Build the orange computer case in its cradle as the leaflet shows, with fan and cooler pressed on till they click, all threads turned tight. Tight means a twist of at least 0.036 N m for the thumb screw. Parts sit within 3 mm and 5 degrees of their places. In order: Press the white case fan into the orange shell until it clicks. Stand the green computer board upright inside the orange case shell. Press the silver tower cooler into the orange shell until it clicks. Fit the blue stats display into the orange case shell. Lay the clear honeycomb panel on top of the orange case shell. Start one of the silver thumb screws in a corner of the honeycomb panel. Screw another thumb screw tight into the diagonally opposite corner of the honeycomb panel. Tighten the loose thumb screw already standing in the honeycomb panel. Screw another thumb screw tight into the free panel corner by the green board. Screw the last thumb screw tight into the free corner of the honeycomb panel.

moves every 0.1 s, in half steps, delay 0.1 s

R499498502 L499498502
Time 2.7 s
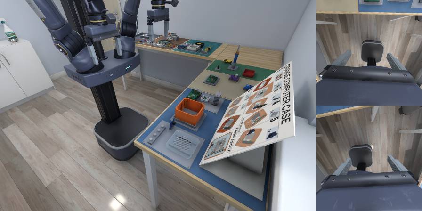C539 R448558403500600500438500422110e377475424 L502552455500600500438500422110e477475528

B502498500
B508492500
B516484500
B525475500
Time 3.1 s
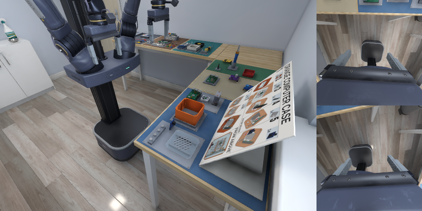C539 R448557401500600500438500422110e377475423 L502552454500600500438500422110e477475526

B532468501
B539461501
B543457501
R498500499 B547454500
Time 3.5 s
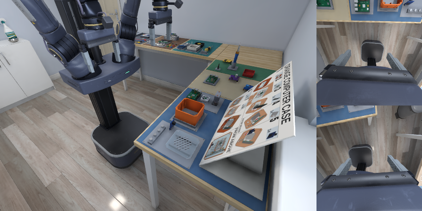C539 R451557381500600500438500422110e379475405 L505552434500600500438500422110e479475509

B550451501
B549452501
B548452501
B545455500
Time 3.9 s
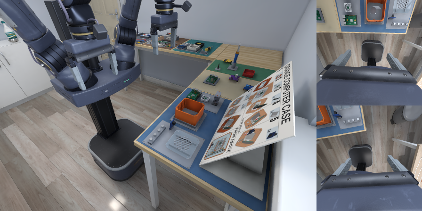C539 R455558352500600500438500421110e383475377 L508552405500600500438500421110e483475481

B542458500
B537463500
B530470501
B522478501
